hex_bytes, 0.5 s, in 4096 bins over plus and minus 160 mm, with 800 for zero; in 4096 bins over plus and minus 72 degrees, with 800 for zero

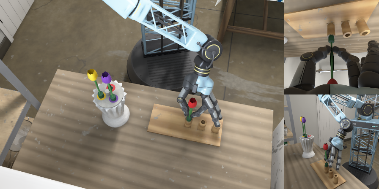R 136 1022 447, -19 82 -54, 91 -6 -40, 2, tips 0 -14 176, 30 114 166, 0 11 178, -30 115 165. Camera 1152, -5 88 46, 100 6 0

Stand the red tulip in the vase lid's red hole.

7B0808791800800800FFF8008008008007A283480080080080078783F
